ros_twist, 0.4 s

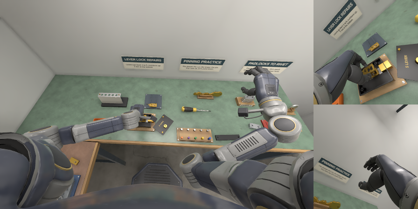R 478 -357 354, 77 -4 -64, 64 -3 77, 50, tips 15 14 124, 21 79 126, 4 79 125, -12 80 122, -28 82 109. L 432 116 61, 3 -1 -100, -100 0 -3, 12, tips 15 -27 124, 15 -64 125, 7 -44 66, -10 -41 59, -21 -41 54. Base. Head 3 58. Camera 101 4 739, 53 3 -85, 5 -100 0

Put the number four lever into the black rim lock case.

right_twist: {linear: {x: 0.001, y: 0.000, z: -0.001}, angular: {x: 0.00, y: 0.00, z: 0.00}}
right_gripper: {position: 0.050}
right_thumb: {thumb_x: 0.000, thumb_y: 0.000, thumb_z: 0.000}
right_index: {index_x: 0.000, index_y: 0.000, index_z: 0.000}
right_middle: {middle_x: 0.000, middle_y: 0.000, middle_z: 0.000}
right_ring: {ring_x: 0.000, ring_y: 0.000, ring_z: 0.000}
right_little: {little_x: 0.000, little_y: 0.000, little_z: 0.000}
left_twist: {linear: {x: -0.015, y: 0.005, z: -0.024}, angular: {x: 0.00, y: 0.00, z: 0.00}}
left_gripper: {position: 0.000}
left_thumb: {thumb_x: 0.000, thumb_y: 0.000, thumb_z: 0.000}
left_index: {index_x: 0.000, index_y: 0.000, index_z: 0.000}
left_middle: {middle_x: 0.000, middle_y: 0.000, middle_z: 0.000}
left_ring: {ring_x: 0.000, ring_y: 0.000, ring_z: 0.000}
left_little: {little_x: 0.000, little_y: 0.000, little_z: 0.000}
cmd_vel: {linear: {x: 0.000, y: 0.000}, angular: {z: 0.000}}
head: {pan: 0.00, tilt: 0.00}
